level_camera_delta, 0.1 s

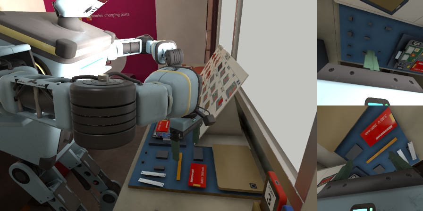R 73 390 543, 0 100 0, -64 0 -77, 104. L 64 384 958, 0 100 0, -16 0 -99, 0. Base. Camera 460, -2 40 92, 100 4 0

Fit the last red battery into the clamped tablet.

R518512452500467500500 L500500500 B500500500
